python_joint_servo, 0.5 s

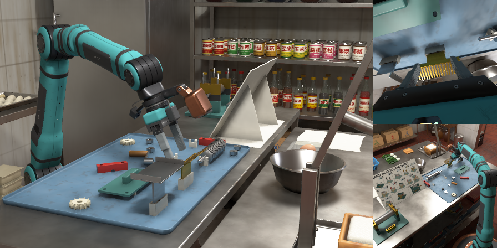R joints 26 15 84 14 61 -35, 829 -319 102, 40 4 -92, -9 100 1, 76. Base. Camera 1421 -1436 495, -43 87 -25, 89 45 0
arm.servo_j([0.451, 0.268, 1.458, 0.244, 1.065, -0.616])
arm.gripper.move(0.076)
base.move(0.000, 0.000, 0.000)

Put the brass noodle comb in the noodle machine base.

arm.servo_j([0.447, 0.271, 1.463, 0.242, 1.051, -0.610])
